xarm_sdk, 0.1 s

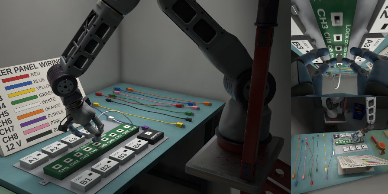R 743 208 57, 1 -47 -88, 100 0 1, 47, tips 18 -31 131, 18 32 130, -18 13 145, -18 -14 145. Base. Camera 50 986 533, 50 -81 -31, -85 -53 1
arm.set_servo_cartesian([742.8, 208.0, 57.0, 179.3, 28.2, 89.5])
arm.set_gripper_position(316)
arm.move_thumb(18.4, -31.3, 130.9)
arm.move_index(18.4, 31.6, 130.2)
arm.move_middle(-18.4, 13.0, 144.8)
arm.move_ring(-18.4, -13.9, 145.2)
base.move(0.0, 0.0, 0.0)

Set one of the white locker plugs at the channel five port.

arm.set_servo_cartesian([741.9, 207.4, 54.1, 179.3, 29.3, 89.6])
arm.set_gripper_position(317)
arm.move_thumb(18.4, -31.2, 130.9)
arm.move_index(18.4, 31.7, 129.9)
arm.move_middle(-18.4, 0.4, 139.3)
arm.move_ring(-18.4, -1.0, 139.6)
base.move(0.0, -0.2, 0.0)
